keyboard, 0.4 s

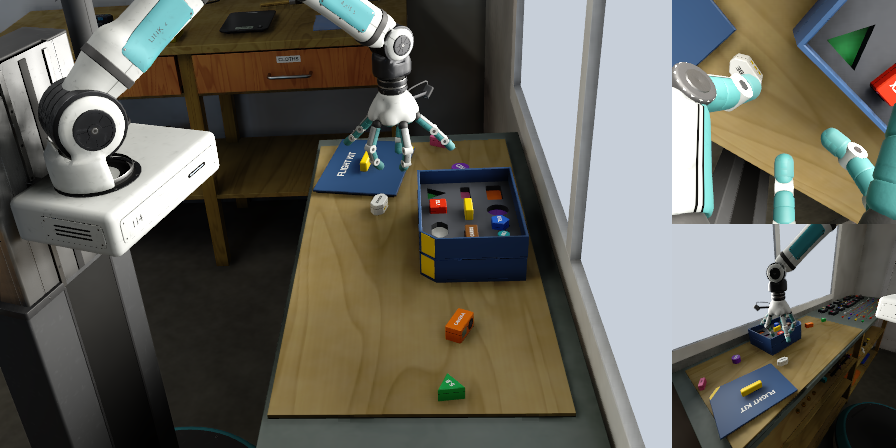R 66 750 1507, -1 100 0, -26 0 -96, 66, tips 0 -41 146, 112 -37 130, 24 33 147, -24 33 147, -111 -36 131. Base. Camera 1708, -4 52 86, 100 8 0

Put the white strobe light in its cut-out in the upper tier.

> a31 f44 w38 e4 l1
